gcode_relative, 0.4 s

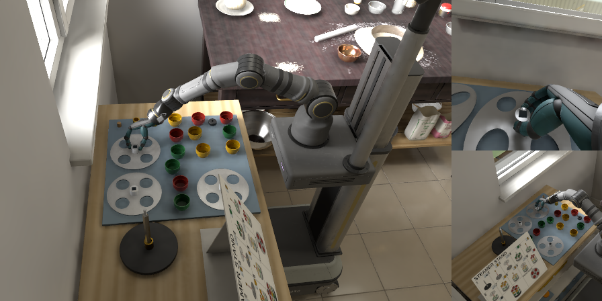R 674 -45 34, 19 56 -80, 94 -33 -1, 23, tips 13 22 104, 17 57 105, 4 57 105. Base. Camera 581 995 1095, -15 -68 -72, -99 14 8

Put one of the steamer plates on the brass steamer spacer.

G91 G1 X-11.3 Y45.1 Z60.8 A-0.1 B0.0 C3.1 S7.8
